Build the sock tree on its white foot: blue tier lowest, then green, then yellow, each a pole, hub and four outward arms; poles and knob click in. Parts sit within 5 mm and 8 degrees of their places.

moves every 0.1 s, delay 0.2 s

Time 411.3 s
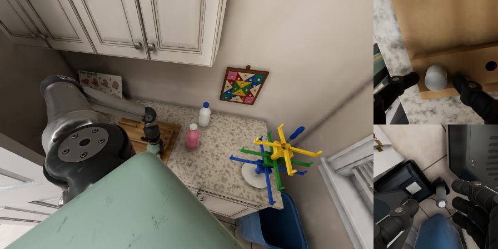C548 R561778176500600500428500570040t500470645i523528646m500528646r477528646e582632176 L457675342497600496550505586038t500529645i523398629m500473647r477400632e401558336 E545548

Lt500495500m500505500
Lt500495500m500505500
Lt500495500m500505500
Lt500498500m500505500
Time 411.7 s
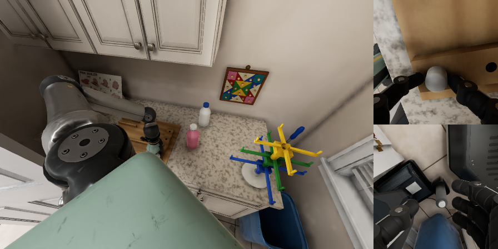C548 R561778176500600500428500570040t500470645i523528646m500528646r477528646e582632176 L457675342497600496550505586027t500524645i523398629m500479647r477401632e400558335 E545548

Lt500487495i500502502m500521491r500498498
Lt500474487i500505504m500539476r500501501
Lt500463478i500506505m500550461r500504503
Lt500464479i500506505m500548463r500505504
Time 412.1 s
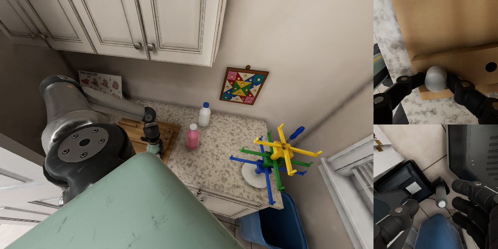C548 R561778176500600500428500570040t500470645i523528646m500528646r477528646e582632176 L457675342497600496550505586022t500521645i523398629m500482647r477401633e400558335 E545548

Li500506505m500549463r500506504
Li500506505r500507505
L500494499i500507505
L500489499r500506504
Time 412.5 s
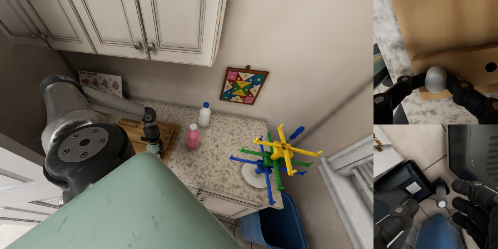C548 R561778176500600500428500570040t500470645i523528646m500528646r477528646e582632176 L457675342497600496550505586018t500519644i523404635m500483646r477406637e400558335 E545548

L500485499
L501483498500499500500i500503501r500502501
L508481498500497500500
L517480497500495500500i500504502r500501500
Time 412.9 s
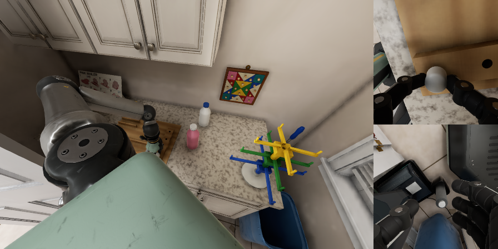C548 R561778176500600500428500570040t500470645i523528646m500528646r477528646e582632176 L457671342497600496550505586018t500519644i523411640m500483646r477413641e399558334 E545548

L532481496500490500500i500506503r500502501
L545482495500486500500i500507504r500503502
L552481495500484500500r500504502
L553480494500484500500
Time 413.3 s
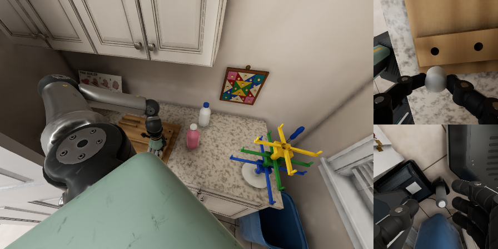C548 R562778177500600500428500570040t500470645i523528646m500528646r477528646e583632176 L464663341497600496543505590018t500519644i523415642m500483646r477415642e402558337 E545548

L551479492500485500500i500502501r500501500
L550477492500485500500r500501500
L549474492500485500500r500502501
Re500500500 L547473493500486499500e548480517
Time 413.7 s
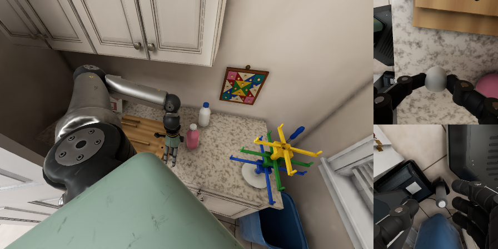C548 R561778176500600500428500570040t500470645i523528646m500528646r477528646e582632176 L486655339498600495521505598018t500519644i523421645m500483646r477419644e420556350 E545548

L547471494500487499500r500503501e548468513
L546470494500488500500e550466508
L545468494500490500500e545467504
L544467494500490500500e541468500
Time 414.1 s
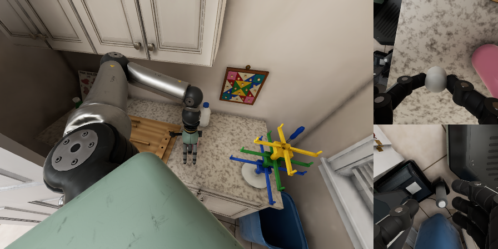C548 R561778176500600500428500570040t500470645i523528646m500528646r477528646e582632176 L507643336499600495500505600018t500519644i523421645m500483646r477421645e442548359 E545548

L544466494500490499500e539468496
L542466495500491499500e537472493
L542465495500492500500e537471490
L542464494500493500500e536470487
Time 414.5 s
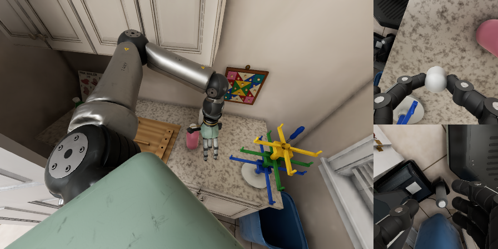C548 R561778176500600500428499570040t500470645i523528646m500528646r477528646e581632176 L527629334500600495484505599018t500519644i523421645m500483646r477422645e460533359 E545548

L541465494500494499500e533474485
L541464493500493499500e533473482
L541463493500493500500e534471478
L540464493500494500500e533476477
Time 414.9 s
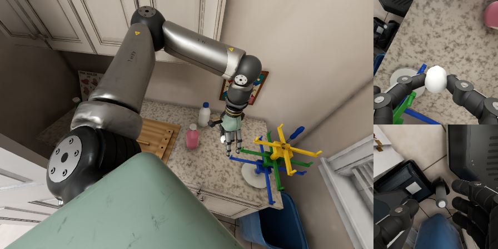C548 R561778176500600500428499570040t500470645i523528646m500528646r477528646e581632176 L545614332501600495473505596018t500519644i523421645m500483646r477422645e476521354 E545548

L540464492500494499500e532477474
L540464491500494499500e532476470
L539464490500495500500e532480469
L540464489500495499500e534481465
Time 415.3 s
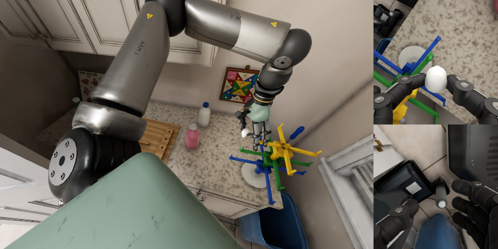C548 R561778176500600500428499570040t500470645i523528646m500528646r477528646e581632176 L564598329501600495464505593018t500519644i523421645m500483646r477422645e490509343 E545548

L542466488500495499500e535483460
L541471487501495500500e537491459
L539481487501495500500e538501463
L536494488500495499500e535509470
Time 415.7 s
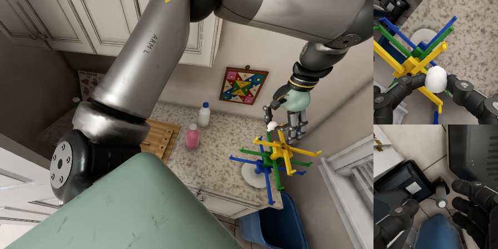C548 R561778176500600500428499570040t500470645i523528646m500528646r477528646e581632176 L582583325501600494456506590018t500519644i523421645m500483646r477422645e504500328 E545548

L529510492500496499500
L521524494
L512536496500498500500
L507541498
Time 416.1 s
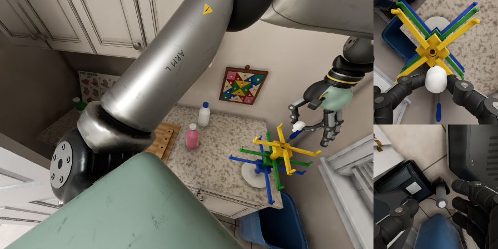C548 R560778177499600500428499570040t500470645i523528646m500528646r477528646e581632176 L598581320502600495450505586018t500519644i523421645m500483646r477422645e519503315 E545548

L503533499
L499522499
L498510499
hold
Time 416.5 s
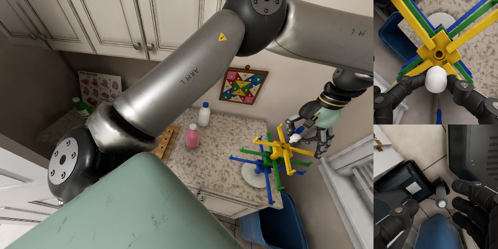C548 R560778176500600500428499570040t500470645i523528646m500528646r477528646e581632176 L603596319501600495448505586018t500519644i523421645m500483646r477422645e525512317 E545548

L497499500
hold
hold
L496501500
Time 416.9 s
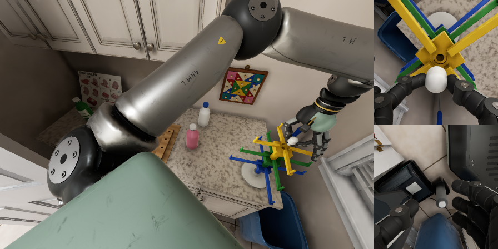C548 R560778176500600500428499570040t500470645i523528646m500528646r477528646e581632176 L603599318502600495449505586018t500519644i523421645m500483646r477422645e525514318 E545548

L494502499
L493504498500500499500
L492505498
L493505499
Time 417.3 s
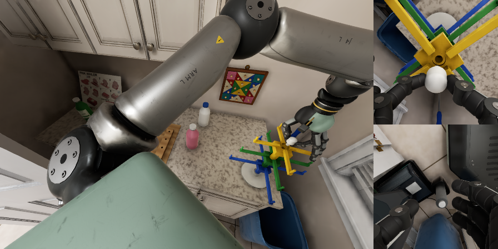C548 R560778176500600500428499570040t500470645i523528646m500528646r477528646e581632176 L602600319502600495449505586018t500519644i523421645m500483646r477422645e525514319 E545548

L495504499
L497502499
hold
hold
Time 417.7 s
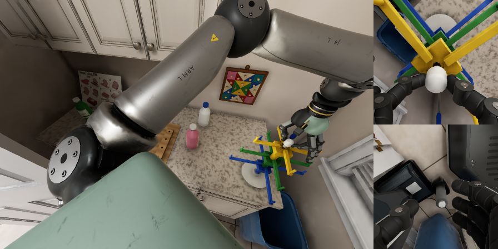C548 R560778176500600500428499570040t500470645i523528646m500528646r477528646e581632176 L600602318502600495449505586018t500519644i523421645m500483646r477422645e523514322 E545548

hold
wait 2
L497499500
L496499501
hold
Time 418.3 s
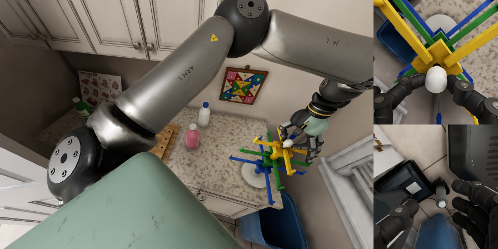C548 R560778176500600500428499570040t500470645i523528646m500528646r477528646e581632176 L600602318502600495449505586018t500519644i523421645m500483646r477422645e523514322 E545548

hold
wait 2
L499500499
L500502498
L499503498
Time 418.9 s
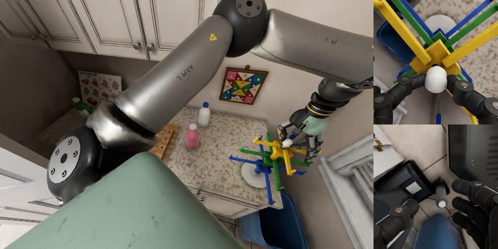C548 R560778176500600500428499570040t500470645i523528646m500528646r477528646e581632176 L599602318502600495449506586018t500519644i523421645m500483646r477422645e522514323 E545548

L498504500
L498504500
L498504500
L498504500
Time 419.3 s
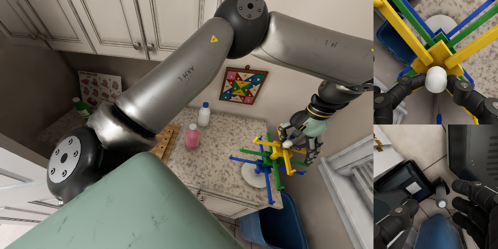C548 R560778176500600500428499570040t500470645i523528646m500528646r477528646e581632176 L600604318502600495449505586018t500519644i523421645m500483646r477422645e523515323 E545548

L498504500
L498504500
L498504500
L498504500
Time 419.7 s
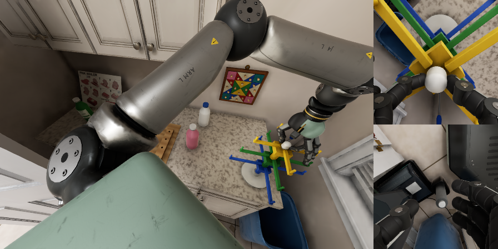C548 R560778176500600500428499570040t500470645i523528646m500528646r477528646e581632176 L600606318502600495449506586018t500519644i523421645m500483646r477422645e523516323 E545548

hold
L498501500
hold
hold
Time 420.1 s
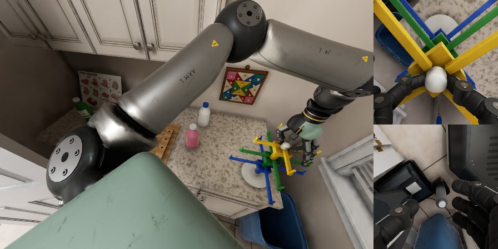C548 R560778176500600500428499570040t500470645i523528646m500528646r477528646e581632176 L600608318502600495449506586018t500519644i523421645m500483646r477422645e524517324 E545548

hold
L498501500
L498503500
L498505500
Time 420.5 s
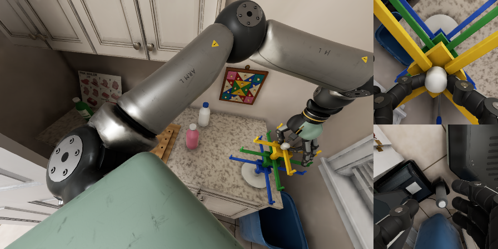C548 R560778176500600500428499570040t500470645i523528646m500528646r477528646e581632176 L600608318502600495449505586018t500519644i523421645m500483646r477422645e524518324 E545548

L498506500
L497509500
L497511500
L498513500500500501500
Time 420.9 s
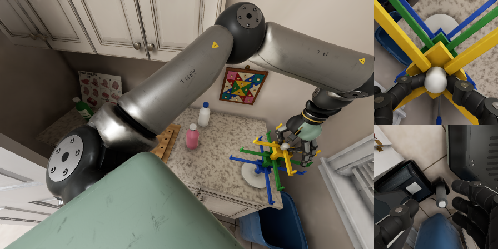C548 R561778177500600500428499570040t500470645i523528646m500528646r477528646e581632176 L600609318503600495449506586018t500519643i523421645m500483646r477422645e524518324 E545548

L498515500
L497517499
L497518499
hold
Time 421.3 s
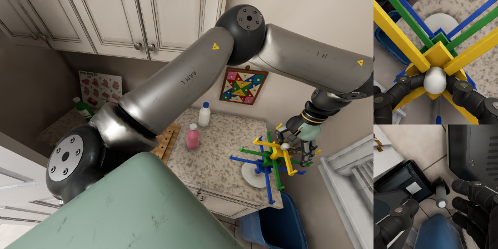C548 R561778177500600500428499570040t500470645i523528646m500528646r477528646e582632177 L601610318503600495448506585018t500518643i523421645m500482645r477422645e525519325 E545548

L498518499
hold
L497518499
L497517499
L498513499
L498509499
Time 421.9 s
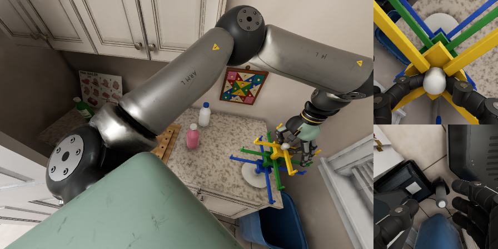C548 R561778177500600501428499570040t500470645i523528646m500528646r477528646e582632177 L601610319504600495448506585018t500517642i523421645m500482645r477422645e525519325 E545548

L498505499
L497501499
L497499499
L497498499
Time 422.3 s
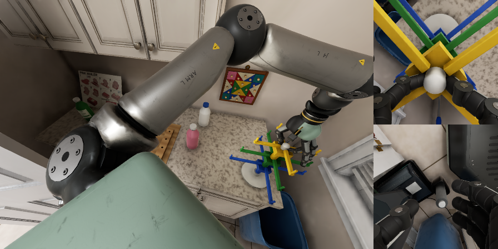C548 R561778177500600500428499570040t500470645i523528646m500528646r477528646e582632176 L601609318503600495448506585018t500518643i523421645m500482645r477422645e525519324 E545548

hold
hold
hold
L498498499
L498497499
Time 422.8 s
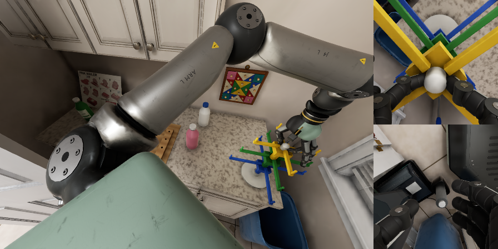C548 R560778176500600500428499570040t500470645i523528646m500528646r477528646e581632176 L600609318502600495448505585018t500518643i523421645m500483645r477422645e524518324 E545548

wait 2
L498498500t500481492m500529486
L498499500t500499500m500501500
Lt500501500m500500501
Lm500500499
Lt500500499m500500499
Lt500500499
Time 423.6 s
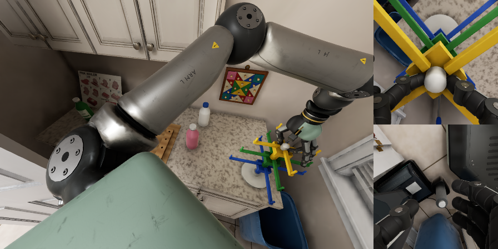C548 R560778176500600500428499570040t500470645i523528646m500528646r477528646e581632176 L600609318502600495448505586022t500520644i523421645m500481646r477422645e524518324 E545548

Lt500504500i500498499m500496500r500498499
Lt500509501i500488493m500491501r500488494
Lt500511501i500486492m500490501r500486492
Lt500507501i500486492m500494501r500486492
L498500500t500503501i500487491r500487491
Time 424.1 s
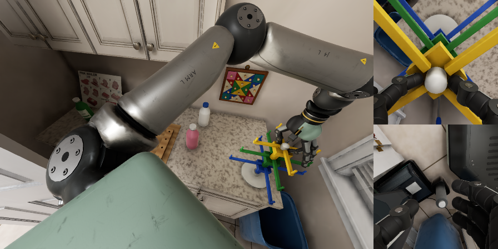C548 R560778176500600500428499570040t500470645i523528646m500528646r477528646e581632176 L600609318502600495448505586033t500526644i523416642m500475646r477416642e524518324 E545548

L498496500i500490492r500490492
L498488500r500492493
L496482496500498500500t500504500i500496496m500496500r500495496
L493480489500496500500t500507500m500493500
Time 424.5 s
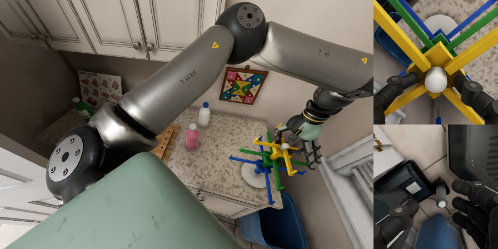C548 R560778176500600500428499570040t500470645i523528646m500528646r477528646e581632176 L600609318502600495448505586042t500531645i523401633m500471647r477403634e524518324 E545548

L488481477501492500500t500511500m500490500
L483484464501487500500t500512500i500497498m500488500e493488499
L480488455501483501500t500513500m500488500e494485495
L478490451501482501500t500513500i500496496m500488500e496487493
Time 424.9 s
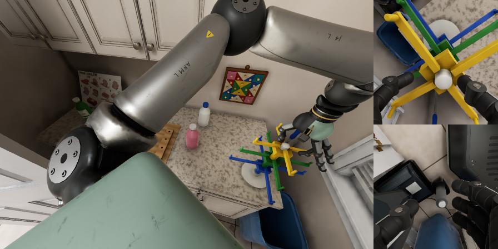C548 R560778176500600500428499570040t500470645i523528646m500528646r477528646e581632176 L597600310502600496441504580056t500537645i523401633m500464647r477398629e522514323 E545548

L478492450501482501500t500512500i500498498m500489500e498488491
L478493450500481501500e500488487
L478493452500481501500e503491487
L479493454500483501500e503491485
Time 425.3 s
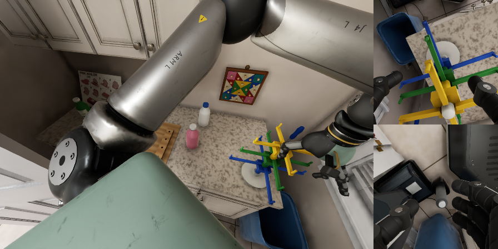C548 R560778176500600500428499570040t500470645i523528646m500528646r477528646e581632176 L589597292502600499423502564080t500550645i523398630m500452647r477398629e519508321 E545548

L483493462500486501500e502489484
L487495475500490501500e502494488
L492497486499494501500e502499495
L496499495
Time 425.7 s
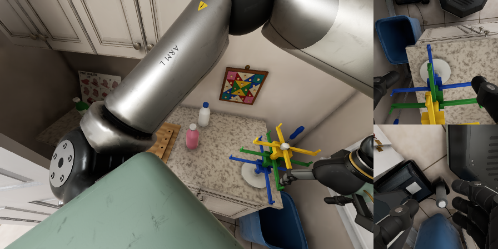C548 R560778177500600500428499570040t500470645i523528646m500528646r477528646e581632176 L581594273501600500410500543089t500554645i523398629m500448647r477398629e520503314 E545548

hold
L498500500500500500500
hold
hold
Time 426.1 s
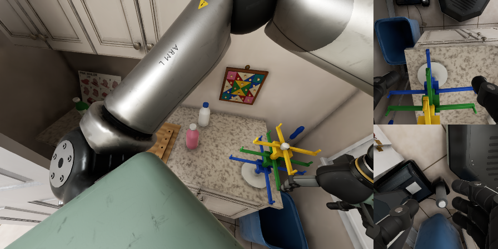C548 R560778177500600500428499570040t500470645i523528646m500528646r477528646e581632176 L580593269500600500408500538089t500554645i523398629m500448647r477398629e520502313 E545548

L498499500
hold
hold
hold
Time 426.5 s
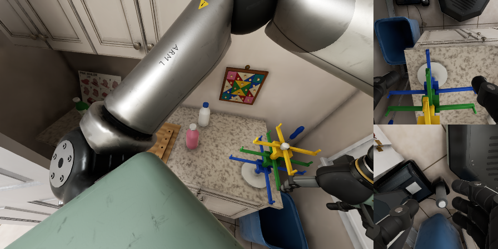C548 R560778177500600500428499570040t500470645i523528646m500528646r477528646e581632176 L580593269500600500408500538089t500554645i523398629m500448647r477398629e521502313 E545548

hold
hold
hold
hold
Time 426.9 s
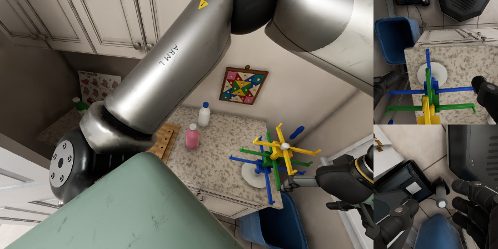C548 R560778177500600500428499570040t500470645i523528646m500528646r477528646e581632176 L580593269500600500408500538089t500554645i523398629m500448647r477398629e521502313 E545548

hold
hold
hold
hold
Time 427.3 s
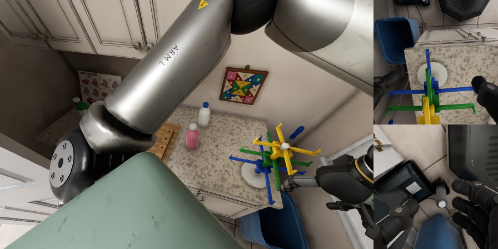C548 R560778177500600500428499570040t500470645i523528646m500528646r477528646e581632176 L580593269500600500408500538089t500554645i523398629m500448647r477398629e521502313 E545548

hold
hold
hold
hold
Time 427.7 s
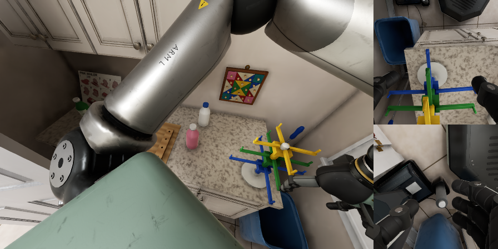C548 R560778177500600500428499570040t500470645i523528646m500528646r477528646e581632176 L580593269500600500408500538089t500554645i523398629m500448647r477398629e521502313 E545548

done
